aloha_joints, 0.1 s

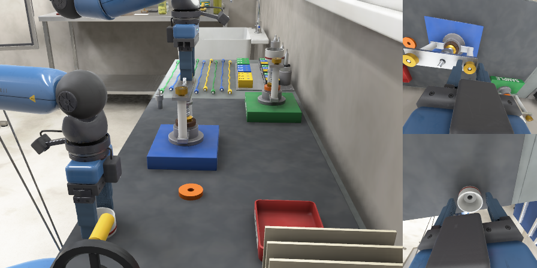R joints 15 11 80 0 -91 -15, 487 -326 888, 0 0 -100, -1 -100 0, 72. L joints -16 34 72 0 -106 -167, 610 67 1045, 0 0 -100, 5 100 0, 36. Torso joints 831. Base. Camera 705 -886 1288, -6 92 -39, 100 6 -1
[-0.273, 0.599, 1.252, 0.000, -1.849, -2.915, 0.38, 0.265, 0.187, 1.393, -0.001, -1.581, -0.259, 0.77, 0.831, 0.000, 0.000, 0.000]

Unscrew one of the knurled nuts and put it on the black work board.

[-0.273, 0.598, 1.253, 0.000, -1.850, -2.914, 0.23, 0.265, 0.187, 1.393, -0.001, -1.581, -0.259, 0.77, 0.831, 0.000, 0.000, 0.000]
